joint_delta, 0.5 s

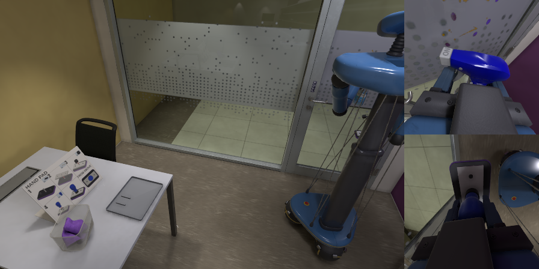R joints 6 -26 131 0 -91 84, 326 -241 205, 25 -2 -97, -97 -1 -25, 46. L joints -40 29 112 2 -76 -1, 561 -204 548, 67 -62 -41, -68 -74 0, 62. Torso joints 801. Base. Camera -1487 929 1281, 82 10 -56, 12 -99 0

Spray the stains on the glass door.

R499499502500500501490 L563564464880388272498 B500500500
